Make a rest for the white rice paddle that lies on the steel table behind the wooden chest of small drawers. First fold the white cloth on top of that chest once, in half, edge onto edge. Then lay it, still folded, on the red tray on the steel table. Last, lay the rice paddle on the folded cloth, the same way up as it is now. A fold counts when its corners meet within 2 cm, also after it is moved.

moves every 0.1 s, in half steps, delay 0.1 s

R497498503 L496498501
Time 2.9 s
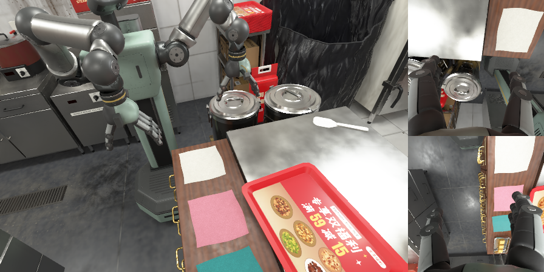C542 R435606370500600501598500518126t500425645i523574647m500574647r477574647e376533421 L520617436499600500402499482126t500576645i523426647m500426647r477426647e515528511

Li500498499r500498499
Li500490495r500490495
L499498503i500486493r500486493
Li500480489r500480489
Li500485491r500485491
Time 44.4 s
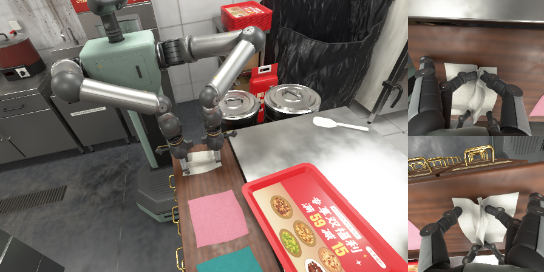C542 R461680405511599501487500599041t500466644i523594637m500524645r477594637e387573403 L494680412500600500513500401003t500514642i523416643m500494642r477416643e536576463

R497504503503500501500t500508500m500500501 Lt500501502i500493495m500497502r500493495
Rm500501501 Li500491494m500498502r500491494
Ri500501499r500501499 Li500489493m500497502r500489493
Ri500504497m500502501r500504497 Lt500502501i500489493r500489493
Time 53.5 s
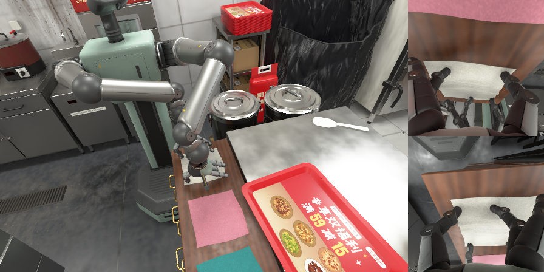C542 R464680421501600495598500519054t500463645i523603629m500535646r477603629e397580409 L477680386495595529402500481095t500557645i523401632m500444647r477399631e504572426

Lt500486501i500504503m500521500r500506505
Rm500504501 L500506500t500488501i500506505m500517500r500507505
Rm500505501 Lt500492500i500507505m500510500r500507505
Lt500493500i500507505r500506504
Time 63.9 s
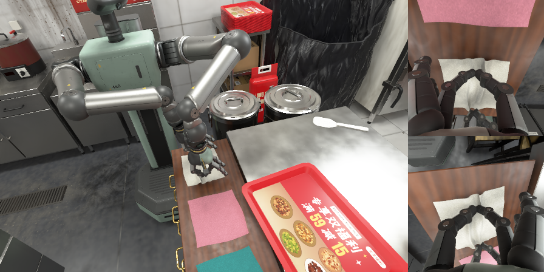C542 R472674421525597505595474518000t500493645i523588640m500507648r477588640e385588400 L479674387500600500402500482000t500507645i523410639m500493648r477408638e520570440

R482464498492470503500t500487500i500512492m500512499r500512492 L516464509500468500500t500513499i500490492m500489499r500492493
R479466495490464502500t500483499i500511491m500516499r500511491 L519466512500464500500t500516499i500490493m500485499
R478476493490462502500 L519474512500462500500r500493494
R478486491491462503500 L517484513500462500500t500508500
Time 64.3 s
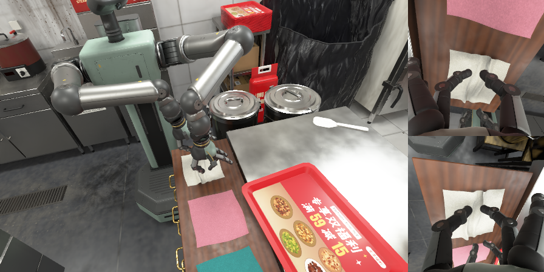C542 R468667420523597504587477543023t500479645i523600631m500520647r477600631e382581399 L484668389500600500410500457022t500520644i523399630m500480646r477400631e523568445

R479494491492464503500t500497500m500502500e492474501 L516492513500462500500m500498500
R481498490492464503500e492478501 L516496515500462500500e512502515
R483498489490464502500i500501500r500501500 L515498518500462500500
R483498487492464501500 L513498519499462498500
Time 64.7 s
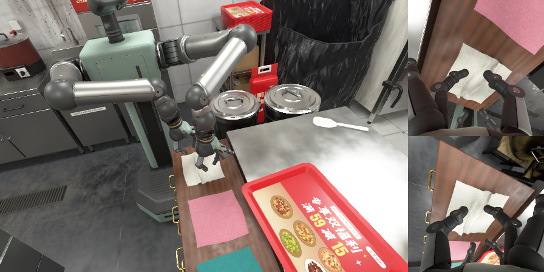C542 R465667417520598504572483567029t500476645i523603629m500522647r477603629e381576399 L488667392499600500426500433028t500524645i523398629m500478646r477398629e527569449

R484498487492464503500 L511500519499464498500
R486498484492462503500 L511498519500462500500
R488500485492464503500 L510498522500462500500
R489500483492464503500 L508500523500464500500
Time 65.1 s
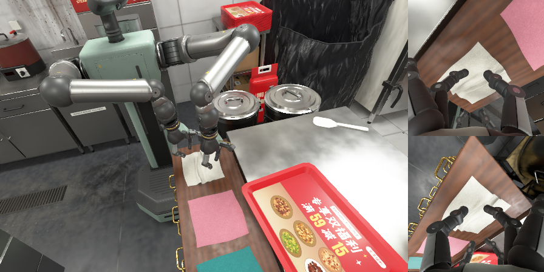C542 R462667413517598504551488585029t500476645i523603629m500522647r477603629e380573400 L491667396500600500449500414028t500524645i523398629m500478646r477398629e530571454

R489502483492464503500 L506502521500464500500
R491504482492464503500 L504504522500464500500
R491506482494462502500 L504504522500462500500
R494506483494464502500 L502504523500462500500e507504512
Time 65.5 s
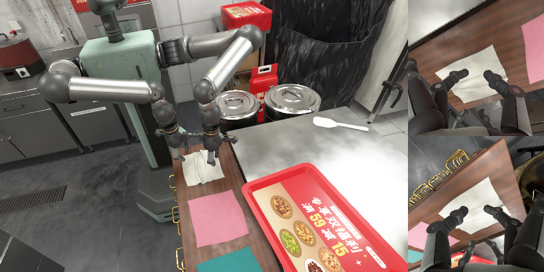C542 R460668409514599503525493597029t500476645i523603629m500522647r477603629e380571400 L492668401500600500475500403028t500524645i523398629m500478646r477398629e533573457

R496506482494464502500e512488510 L501506525502462499500
R498504484494462502500 L500506523502464499500
R499504481492464503500 L498504522499464498500
R499506481492464503500 L496504523497462499500
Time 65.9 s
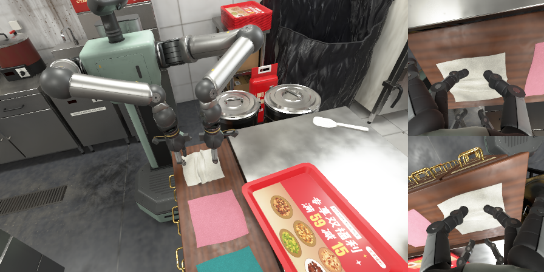C542 R460670405512599502497498600029t500476645i523603629m500522647r477603629e382568402 L493670405500600500503500400028t500524645i523398629m500478646r477398629e535574460

R501504485494468502500 L495504521498468501500
R499502492498482501500 L496502512500482500500
L498500505
R496498501500500500500
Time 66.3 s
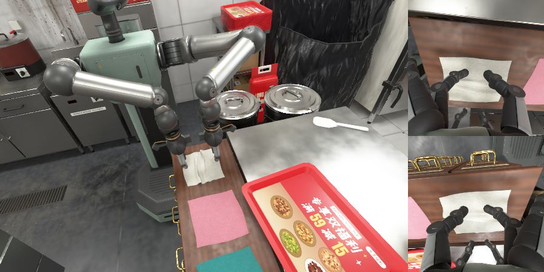C542 R460671402510599502482500598029t500476645i523603629m500522647r477603629e384567404 L492671408500600499519499402028t500524645i523398629m500478646r477398629e536575462

hold
R499498503
hold
R499510498 L498508501
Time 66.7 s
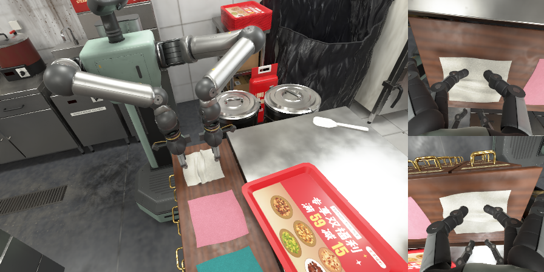C542 R460670402510599502482500598029t500476645i523603629m500522647r477603629e384567404 L493671408500600500518500402028t500524645i523398629m500478646r477398629e536575462

R500522494 L498520501
R498528494 L498528501
R499528498 L498528501
R499524503 L497524503
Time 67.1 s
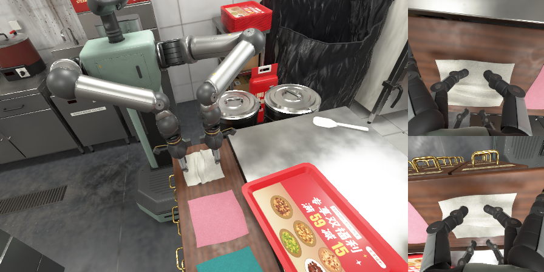C542 R461676401510599502482500598029t500476645i523603629m500522647r477603629e385571403 L493676408500600500518500402028t500524645i523398629m500478646r477398629e536578461

R499516503 L497518503
R496512501 L499512503
R496510501 L498508501
R498506501 L498506501
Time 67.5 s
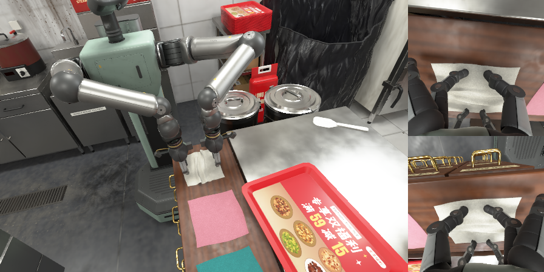C542 R461679401510599502482500598028t500476645i523603629m500522646r477603629e386573403 L492680408500600500518500402028t500524645i523398629m500478646r477398629e536579460

L498504501
Lm500499501
Rm500501500
hold
Rt500503500m500496500 Lt500497501m500503501
Rt500504500 Lt500496501m500504501
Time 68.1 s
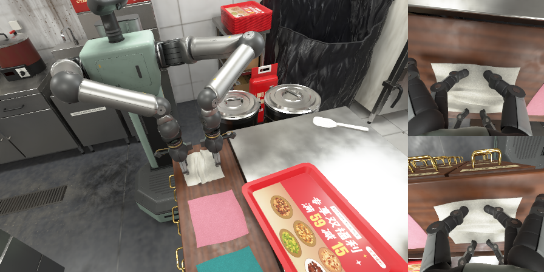C542 R461680401510599502482500598028t500476645i523603629m500522646r477603629e386574403 L492680408500600500518500402027t500523645i523398629m500479646r477398629e536580460

Lt500496500
Rt500504501m500496501 Lt500494500m500504500
R497504503t500504501m500496501 Lt500494500m500505500
Rt500504500
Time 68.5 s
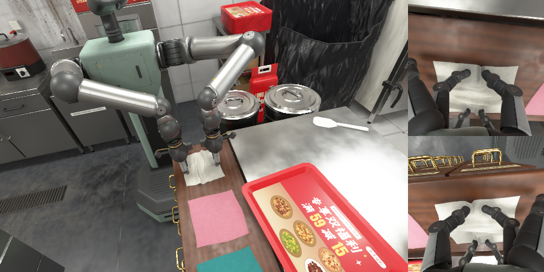C542 R461679401511599502482500598019t500480645i523603629m500517647r477603629e386573403 L492679408500600499518499402017t500518645i523398629m500484646r477398629e536580460

Rt500505500m500495500 Lt500495500m500504501
Rt500505500m500495500 Lt500494500m500504501
Rt500505500m500495500 Lm500504500
Rt500505500m500495500 Lt500495500m500505500
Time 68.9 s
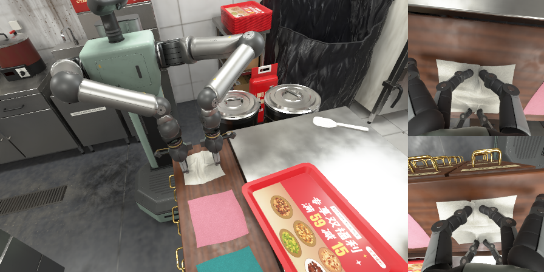C542 R461679401511599501482500598010t500484645i523603629m500512646r477603629e386573403 L492679408500600499518499402008t500514645i523398629m500488646r477398629e536580460

Rt500505500m500495500 Lt500494500m500505500
Rt500504500m500496500 Lm500504500
Rt500504500m500495500 Lt500495500m500504500
Rt500504500m500495500 Lt500494500m500505500
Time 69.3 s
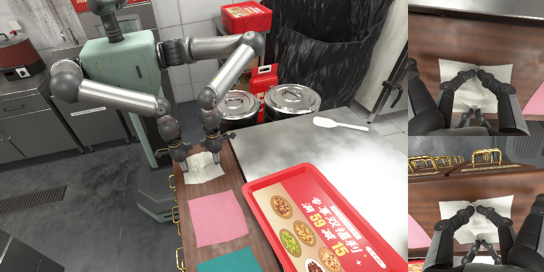C542 R461680401511599501482500598000t500489644i523603629m500507646r477603629e386573403 L492679408500600499518499402000t500510646i523398629m500492647r477398629e536580460

Rt500504500m500495500 Lt500496499
Rt500504500m500495500 Lt500496498m500504498
Rt500504500m500495500 Lt500492496i500503503m500510495r500503503
Rt500505500 Lt500488495i500506505m500514493r500506505
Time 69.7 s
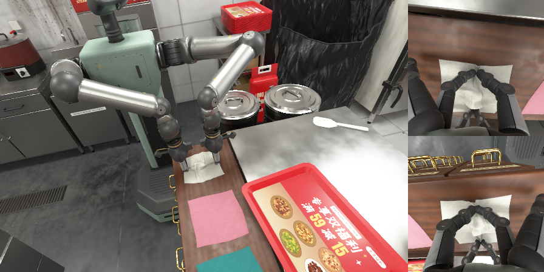C542 R461679401511599502482500598000t500491645i523603629m500504647r477603629e386573403 L492679408500600499518499402000t500510646i523398630m500493647r477398630e536580460

Lr500506505
Rt500506499 Li500506505r500506505
Rt500504498m500494497 Li500506505r500506505
Rt500507497i500498502m500488495r500498502 Li500507505r500506505
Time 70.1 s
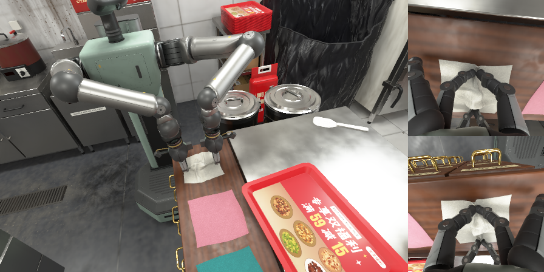C542 R461679401511599502482500598000t500492646i523603629m500505648r477603629e386573403 L492679408500600499518499402000t500509646i523405636m500493647r477405636e536580460

Rt500510495i500494505m500484492r500494505 Li500507505r500506504
Ri500493506r500493506 Li500505504
Ri500493505r500493505 Li500505503r500503502
Ri500494505r500494505 Li500502501r500504502
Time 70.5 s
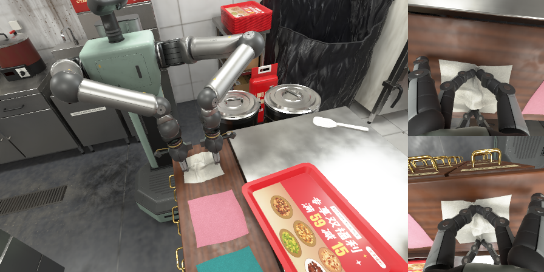C542 R461679401511599502482500598000t500492645i523597634m500504648r477597634e386573403 L492679408500600499518499402000t500509646i523411640m500493647r477411640e536580460

Ri500493505r500493505 Li500499499
Ri500493504r500493504 Lr500503502
Ri500496503r500496503 Lr500504502
R496506501 L500506504
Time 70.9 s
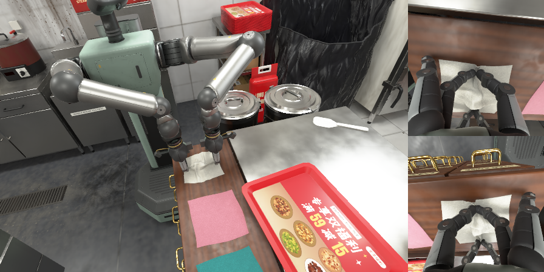C542 R461679401510599502482500598000t500492645i523586642m500504648r477586642e386573403 L492679408500600499518499402000t500509646i523416643m500493647r477415642e536580460

R494506500i500503498r500503498 L501506504r500502501
R489506500 L504506505r500502501
R487506499 L507506506r500502501
R487506500i500499500r500499500 L507506506
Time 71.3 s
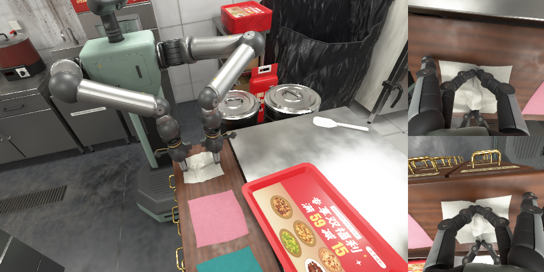C542 R460679401511599502482500598000t500492645i523589640m500504648r477589640e385573402 L493679408500600499518499402000t500509646i523416643m500493647r477419644e536580461

R489506500 L506506504
Ri500497501r500497501 L506506504r500502500e500496500
R494506500i500495503r500495503
R494506500i500494503r500494503 Lr500502501
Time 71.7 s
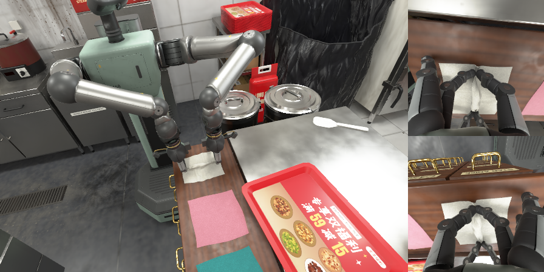C542 R459679401511599502482500598000t500492645i523585642m500504647r477585642e384573402 L494679408500600499518499402000t500509646i523416643m500492647r477421644e536579461

Ri500495503r500495503
hold
R494500500i500497501r500497501 L501500504
R494492500i500499500r500499500 L501494504
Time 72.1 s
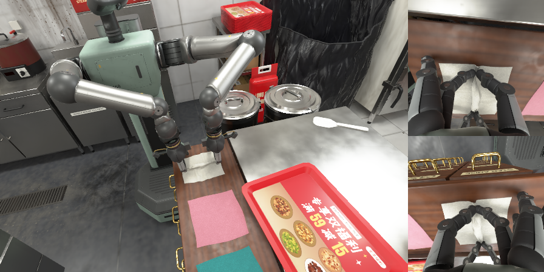C542 R459679401511599502482500598000t500492645i523580644m500504648r477580644e384573402 L494679408500600499518499402000t500509646i523416643m500492647r477422645e536579462

R496490501i500499500r500499500 L499492503
Ri500498500r500498500
Rt500508497i500498501m500487494r500498501
R498498501t500506498i500502499m500490496r500502499
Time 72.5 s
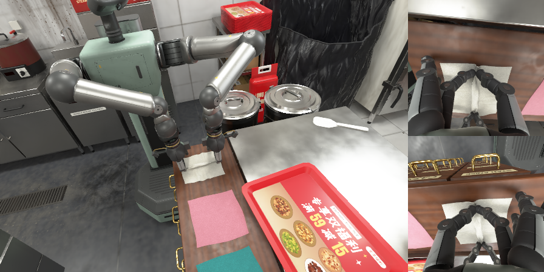C542 R458678401510599502482500598000t500492645i523578645m500505648r477578645e383572402 L494678408500600500518500402000t500509646i523416643m500492647r477422645e536579462

Ri500506498r500506498 L498498501i500497498
R498498501t500502498i500508496m500494497r500508496 L498496501t500493496i500493496m500511495r500496498
R499494503t500493499i500514492m500506498r500514492 L498492501t500504498i500486490m500498498r500487493
R499488503t500484500i500517489m500517499r500517489 L496488501t500514499i500487491m500487499r500478486
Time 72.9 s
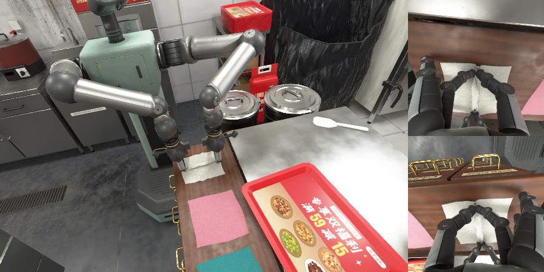C542 R459678401510599502482500598000t500491645i523587641m500506647r477587641e384572402 L494678408500600500518500402000t500510645i523412641m500492646r477418643e536578462

R499484503499500498500t500483499i500515489m500519499r500515489 L496484501t500516499i500485488m500483500
R505480502500500496500t500487500i500510492r500510492 L496480501499500503500t500514500
R512480504502500493500e496490501 L493480498500502506500t500508500r500494495
R519486506502502489500 L489486498499502509500
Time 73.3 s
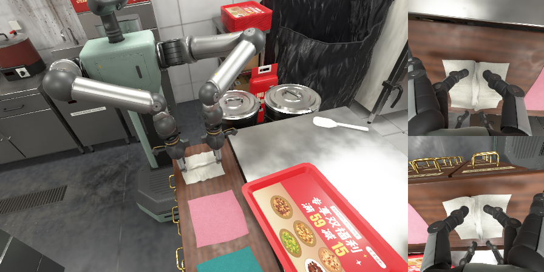C542 R460674401513599502482500598031t500475645i523602630m500524646r477602630e382570402 L493674408498600500518500402030t500524645i523401632m500477646r477400631e537577463

R524492506501502487500 L486492497497502510500
R524500506501502487500 L487498499497502510500i500496496
R519504506502502489500 L489504498499500509500
R512502504502500493500 L491504499500500504500
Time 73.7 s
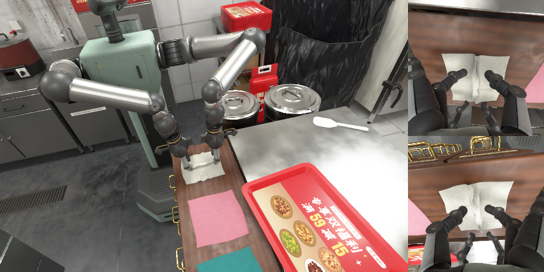C542 R466674402522597504483500599033t500474645i523603629m500525646r477603629e381572401 L491674407490600498517500401033t500526645i523400631m500476646r477398629e538579465

R503500501500500496500 Li500497498
hold
hold
R505508502 L499506503
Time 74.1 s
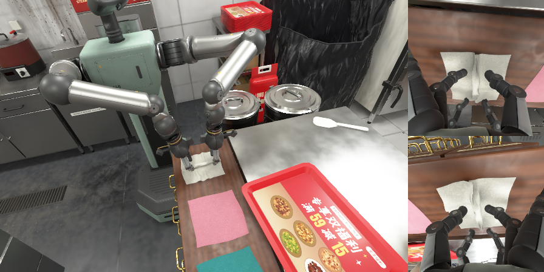C542 R466674402524597504484500599033t500474645i523603629m500525646r477603629e380572400 L490674407490599498517500401033t500526645i523398630m500476646r477398629e538579465

R511516502 L499516503
R508520504 L499522503
R501520502 L499520503
R496518501 L497516503
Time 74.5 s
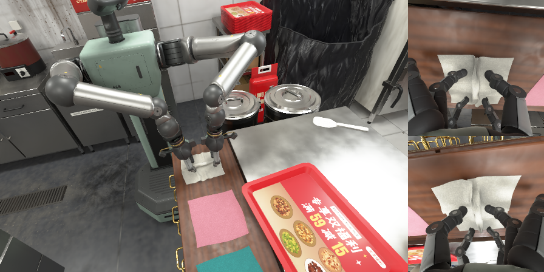C542 R468678403524597504483500599033t500474645i523603629m500525646r477603629e383576401 L491679407490599498517500401033t500526645i523397629m500476646r477398629e538581465

R496512501 L496512501
L498506501
R498504501 Lm500501500
Lt500498500i500501501m500503500
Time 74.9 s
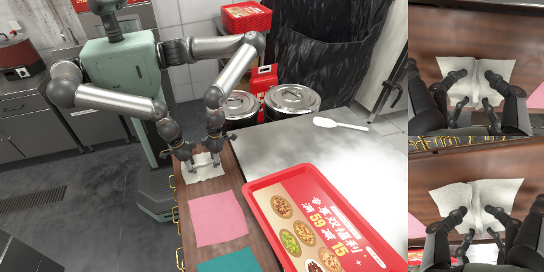C542 R468679403524597504483500599033t500474645i523603629m500525646r477603629e383577400 L490680407490599498517499401032t500525644i523397629m500476646r477398629e538581464

Lt500495499i500504504m500508498r500502502
Rt500502500m500499500 Lt500493498i500506505m500512497r500506505
Rt500505500m500496500 Lt500492498i500506505m500510497r500508506
Lt500493499i500506505m500507498r500507506
Rt500505500 Li500506505m500505499r500506505
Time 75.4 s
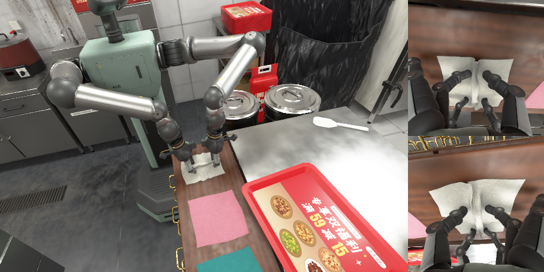C542 R468679402524597504484500599030t500476645i523603629m500523646r477603629e383576400 L490680407490599497517499401015t500519643i523403634m500487643r477404635e538581464

Rt500505500m500496500 L498502505t500496500i500507505r500507504
Rt500505500m500496500 Lt500496500m500503500
Rt500505500m500496501 Lt500496500m500503500r500503502
Rt500506500m500496501 Li500504502m500503500
